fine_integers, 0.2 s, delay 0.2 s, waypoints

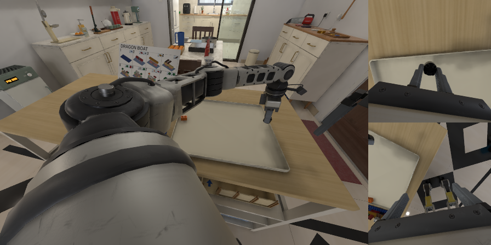R 403 26 263, 0 0 -100, 0 -100 0, 110. L 621 261 61, 11 -17 -98, -84 -55 0, 30. Base. Head 62 44. Camera 79 72 446, 34 63 -70, 88 -47 0
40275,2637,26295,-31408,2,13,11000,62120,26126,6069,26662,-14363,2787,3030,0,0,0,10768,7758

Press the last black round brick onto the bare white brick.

40247,2665,26312,-31413,7,2,11000,54787,29679,11703,29092,-9437,3084,131,-1,-2,4,10742,7754
